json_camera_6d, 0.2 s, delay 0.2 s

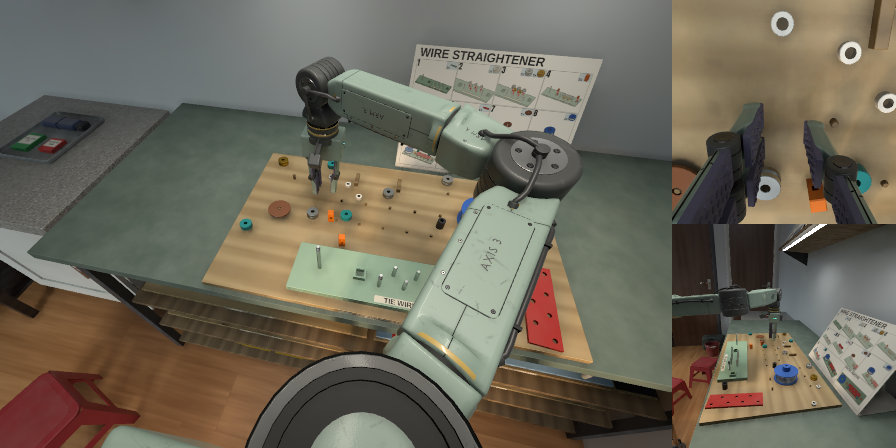R -26 -96 721, 0 63 77, 98 16 -14, 28. Base. Camera 1315, 0 -63 -77
{"arm": {"position": [-0.026, -0.096, 0.721], "rotation": [0.212, -0.757, 0.617, 0.977, 0.163, -0.135], "gripper": 0.028}, "base": [0.000, 0.000, 0.000]}

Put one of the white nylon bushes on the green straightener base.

{"arm": {"position": [-0.015, -0.143, 0.753], "rotation": [0.211, -0.758, 0.617, 0.977, 0.162, -0.135], "gripper": 0.028}, "base": [0.000, 0.000, 0.000]}
